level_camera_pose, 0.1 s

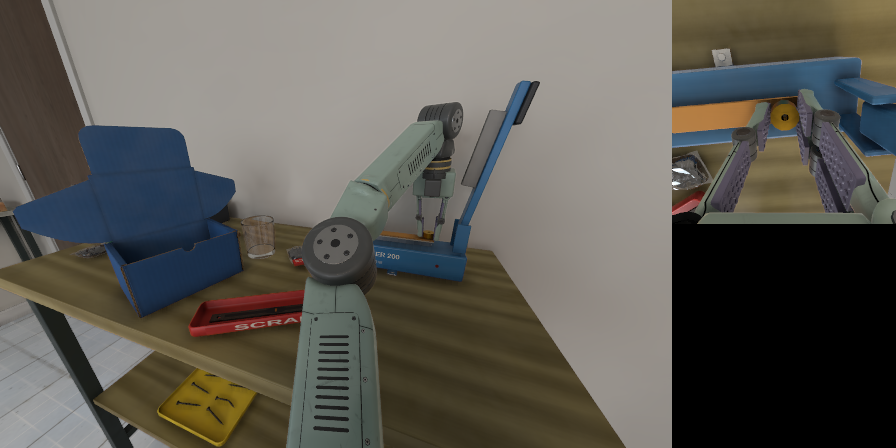R 232 207 521, 7 100 6, 91 -4 -40, 24. Base. Camera 1386, 0 35 94, 100 0 0
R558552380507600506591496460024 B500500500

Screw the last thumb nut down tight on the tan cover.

R558552380508600506560500420016
